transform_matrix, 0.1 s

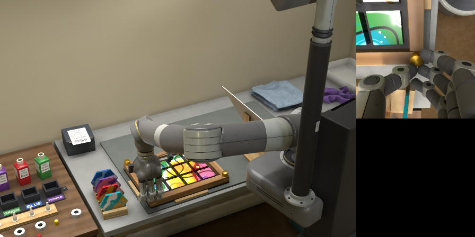R 480 322 67, 0 0 -100, -96 28 0, 0, tips 0 -9 172, 30 15 177, 0 13 176, -30 2 174. Base. Camera -825 1214 1363, 67 -53 -52, -63 -78 -1
matrix: -0.281 -0.960 0.001 0.480 -0.960 0.281 -0.001 0.322 0.001 -0.001 -1.000 0.067; gripper: 0.000; thumb: 0.000 -0.009 0.172; index: 0.030 0.015 0.177; middle: 0.000 0.013 0.176; ring: -0.030 0.002 0.174
base: 0.000 0.000 0.000

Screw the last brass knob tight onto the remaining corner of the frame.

matrix: -0.282 -0.959 0.001 0.479 -0.959 0.282 -0.002 0.318 0.002 -0.001 -1.000 0.067; gripper: 0.027; thumb: 0.000 -0.028 0.176; index: 0.030 0.025 0.178; middle: 0.000 0.026 0.178; ring: -0.030 0.026 0.178
